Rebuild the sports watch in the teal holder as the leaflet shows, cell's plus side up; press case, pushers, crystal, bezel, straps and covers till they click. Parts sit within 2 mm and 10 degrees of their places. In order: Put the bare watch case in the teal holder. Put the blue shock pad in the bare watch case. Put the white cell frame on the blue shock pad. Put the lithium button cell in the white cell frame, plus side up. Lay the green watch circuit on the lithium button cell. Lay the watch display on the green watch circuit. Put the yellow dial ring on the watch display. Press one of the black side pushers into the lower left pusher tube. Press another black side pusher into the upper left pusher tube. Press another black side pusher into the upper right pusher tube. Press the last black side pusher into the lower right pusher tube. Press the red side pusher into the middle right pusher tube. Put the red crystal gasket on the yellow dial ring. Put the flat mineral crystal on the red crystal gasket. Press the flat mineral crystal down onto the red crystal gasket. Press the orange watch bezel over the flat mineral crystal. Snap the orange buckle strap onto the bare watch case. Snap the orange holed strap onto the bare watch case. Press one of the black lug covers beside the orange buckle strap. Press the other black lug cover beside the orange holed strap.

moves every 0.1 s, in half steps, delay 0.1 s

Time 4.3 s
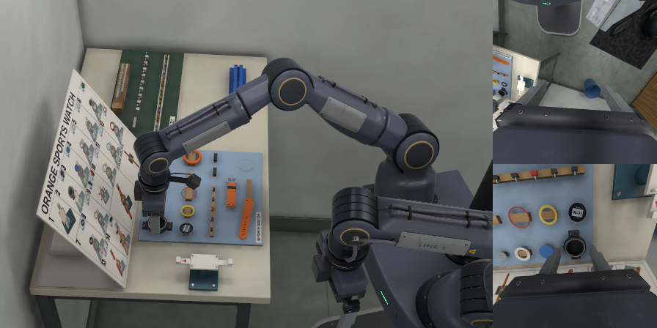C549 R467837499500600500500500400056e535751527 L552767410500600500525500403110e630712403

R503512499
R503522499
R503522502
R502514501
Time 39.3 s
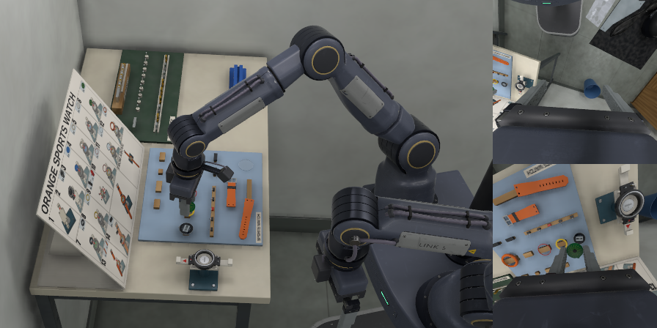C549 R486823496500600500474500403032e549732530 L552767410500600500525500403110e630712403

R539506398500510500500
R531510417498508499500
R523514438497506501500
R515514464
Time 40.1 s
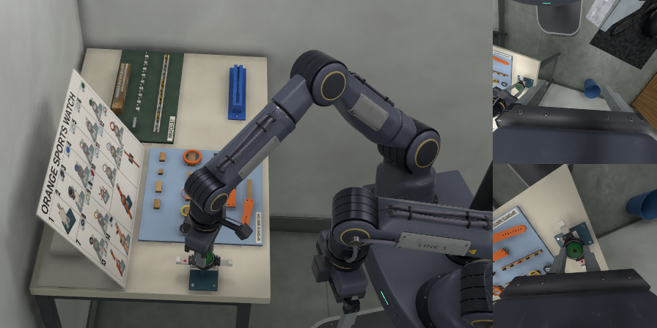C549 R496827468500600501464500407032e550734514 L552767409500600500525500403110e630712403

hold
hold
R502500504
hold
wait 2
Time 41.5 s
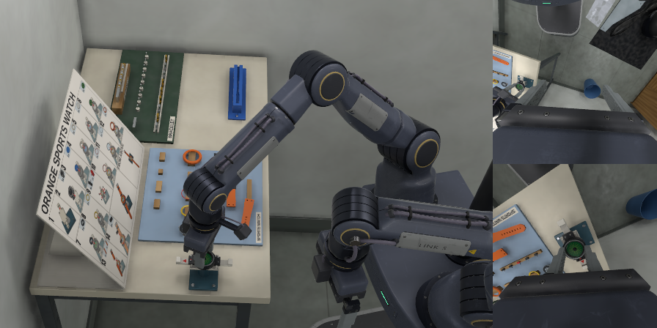C549 R496828469500600500464500407037e549734514 L552767409500600500525500403110e630712403

hold
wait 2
R496486517
R489476534500500500503
R477480557e497496539
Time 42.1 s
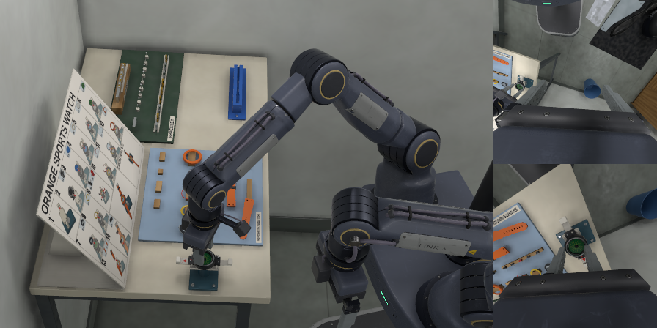C549 R495826471500600500464500407037e549733515 L552767409500600500525500403110e630712403

R470494579500502500500
R465512590500504500500
R467526587
R475538568500502500500
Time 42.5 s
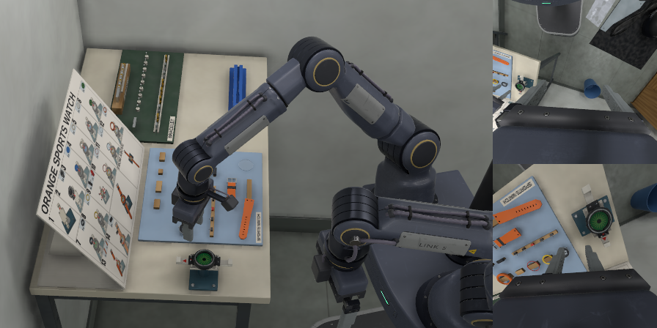C549 R488827487500600500462500407040e548733524 L552767410500600500525500403110e630712403

R483542546
R492538526500502500500
R496530512
R501516503
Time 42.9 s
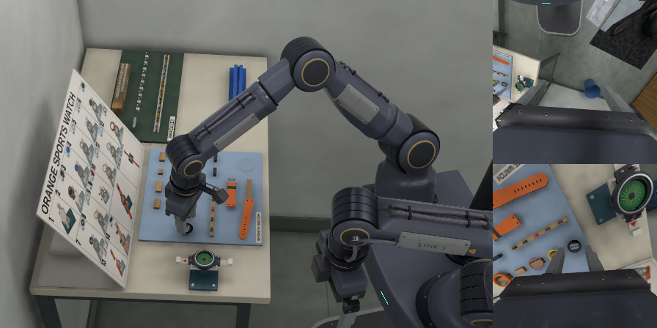C549 R484835496500600500461500408040e545737528 L552767410500600500525500403110e630712403

hold
hold
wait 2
R502508501
R502516501
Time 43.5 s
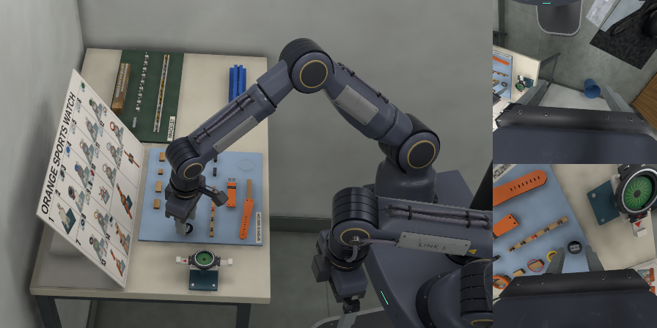C549 R484837496500600500461500408040e544738528 L552767410500600500525500403110e630712403

R502516501
R502510501
R502506501
hold
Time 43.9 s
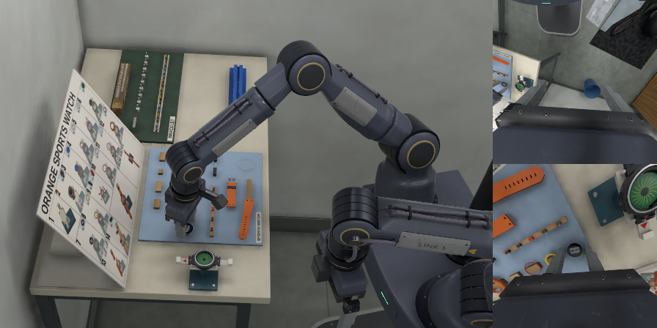C549 R484840496500600500461500408040e543739527 L552767410500600500525500403110e630712403

R503500499
R503500499500500500497
R502498501500500500496
R502498501
hold
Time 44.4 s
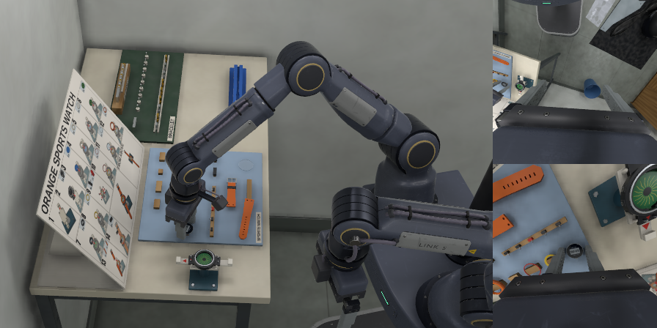C549 R484841496500600500461500408036e543740527 L552767410500600500525500403110e630712403

R503498499499500502497
hold
R502498501500500500497
hold
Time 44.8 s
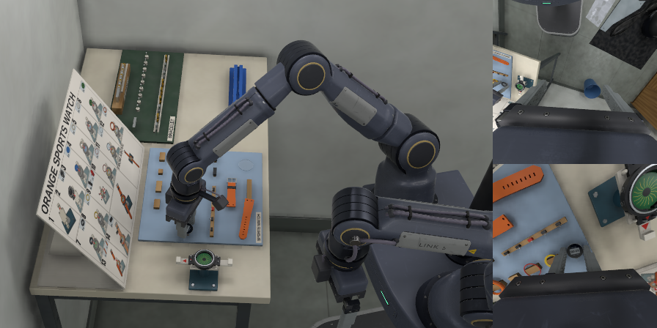C549 R484840496500600500461500408032e543739527 L552767410500600500525500403110e630712403

hold
R502500501500500500496
R502500501500500500509
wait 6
R502486501
R504470498
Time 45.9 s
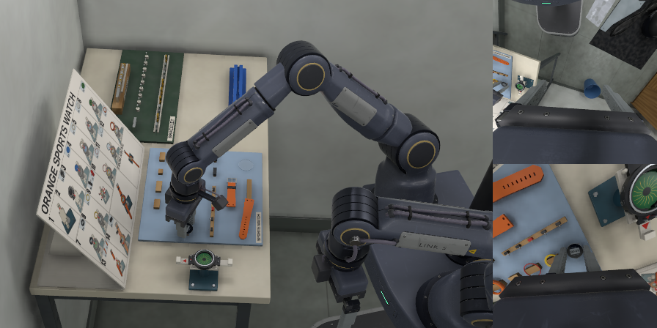C549 R484840496500600500461500408032e543739527 L552767410500600500525500403110e630712403

R509446484500494500500
R516432467500486500500
R529434433500478500500
R540450406500474500500
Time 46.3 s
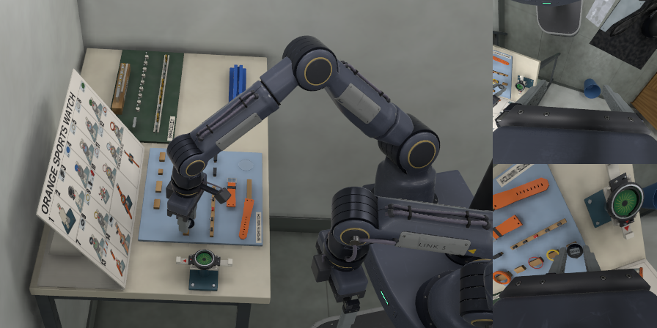C549 R486830493500600500466500406032e546735527 L552767410500600500525500403110e630712403

R544474401500474500500
R539496415500480500500
R527514443500488500500
R516518467500492500500
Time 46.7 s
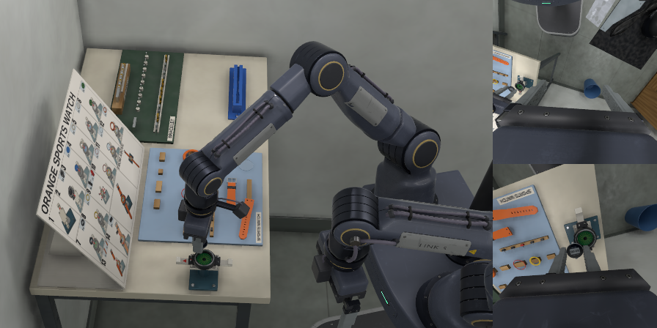C549 R494824473500600500483500402032e549733519 L552767409500600500525500403110e630712403

R506512487
R504502498
hold
hold
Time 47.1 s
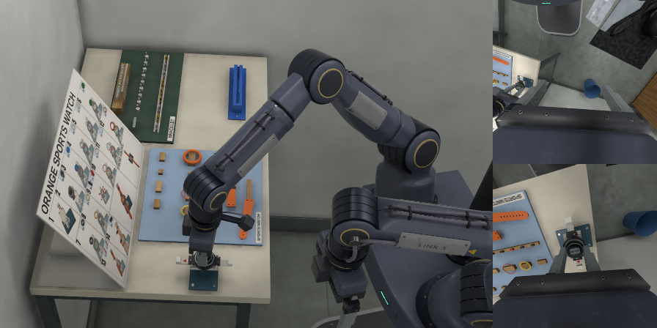C549 R496827469500600500486500401032e549734516 L552767409500600500525500403110e630712403

R500502500
R500504500
R501504503
R502502504499500502514
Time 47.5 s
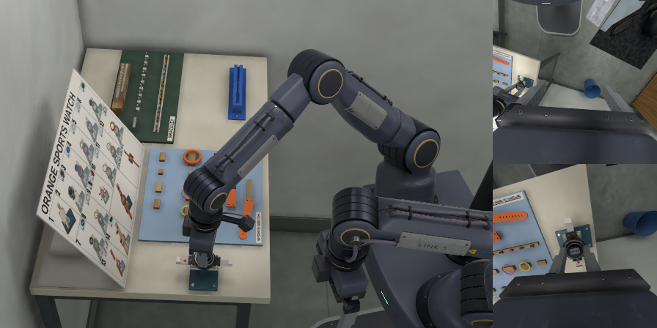C549 R496828469500600500486500401032e548734516 L552767409500600500525500403110e630712403

R502500501499500502505
hold
hold
R502500501500500500497
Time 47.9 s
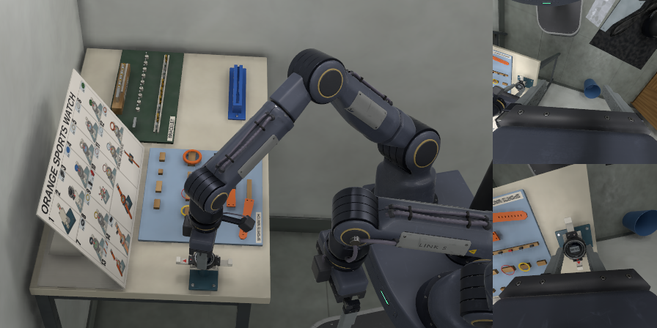C549 R496828469499600500486500401046e548734516 L552767409500600500525500403110e630712403

hold
hold
hold
R502498501500500500497
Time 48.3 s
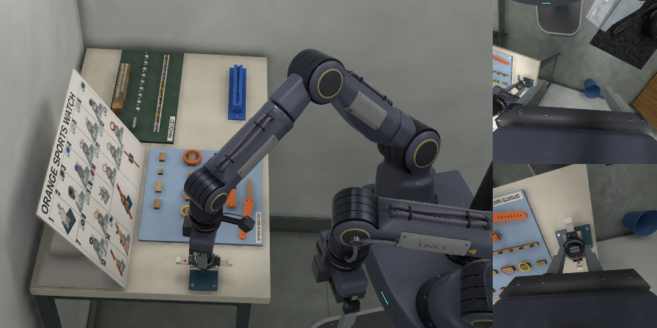C549 R496828469500600500486500401042e548734516 L552767409500600500525500403110e630712403

hold
hold
hold
R502486501
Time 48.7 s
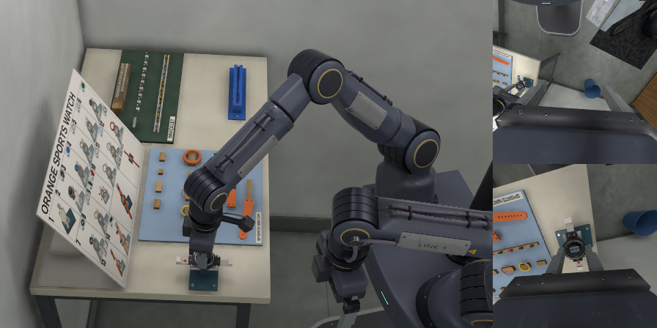C549 R496828469500600500486500401039e548734516 L552767409500600500525500403110e630712403

R501474506500502500500e502496511
R494468530500512500500
R486472563500526500500
R477486593500544500500
